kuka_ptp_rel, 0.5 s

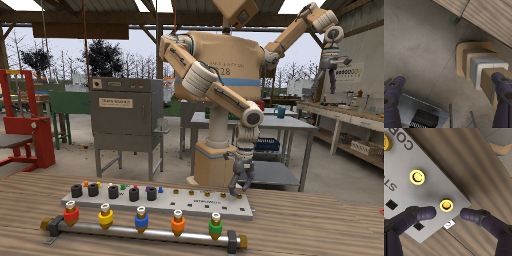R joints 66 5 -111 68 -60 -15 50, 349 -117 878, 0 0 -100, -25 97 -1, 31, tips 0 -24 130, 0 24 130. L joints -16 144 19 126 -51 36 -114, 303 361 1260, 0 0 -100, 0 -100 0, 126, tips 0 75 146, 0 -74 147. Torso joints 701. Base. Camera 848 -580 1275, -87 44 -23, 44 90 4

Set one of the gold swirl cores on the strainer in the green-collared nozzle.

R: PTP_REL {A1 -2.38, A2 -1.64, A3 -1.26, A4 -5.24, A5 2.71, A6 0.74, A7 -2.99}
R: GRIP(32.1)
